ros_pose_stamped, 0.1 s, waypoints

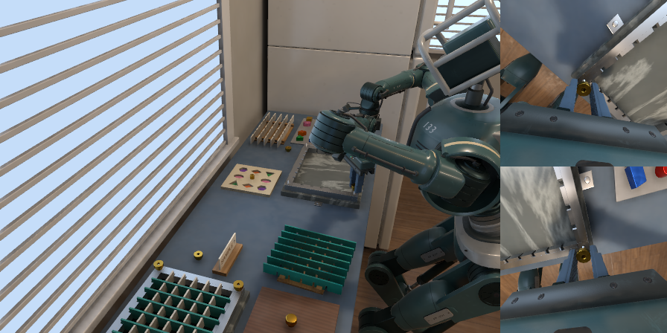R 290 -292 72, 0 0 -100, -1 -100 0, 24. L 288 -13 72, -1 0 -100, 56 -83 0, 23. Base. Camera 234 1137 799, 28 -81 -51, -95 -32 -1
right_pose: {position: {x: 0.2899, y: -0.2921, z: 0.0722}, orientation: {x: -1.000, y: 0.005, z: 0.001, w: 0.001}}
right_gripper: {position: 0.0238}
left_pose: {position: {x: 0.2884, y: -0.0133, z: 0.0719}, orientation: {x: 0.956, y: 0.294, z: -0.004, w: 0.001}}
left_gripper: {position: 0.0235}
base: {forward: 0.0000, left: 0.0000, turn_left: 0.000}

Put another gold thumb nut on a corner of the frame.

right_pose: {position: {x: 0.2897, y: -0.2922, z: 0.0653}, orientation: {x: -1.000, y: 0.005, z: 0.001, w: 0.001}}
right_gripper: {position: 0.0106}
left_pose: {position: {x: 0.2884, y: -0.0133, z: 0.0651}, orientation: {x: 0.957, y: 0.290, z: -0.004, w: 0.003}}
left_gripper: {position: 0.0106}
base: {forward: 0.0002, left: 0.0001, turn_left: 0.000}
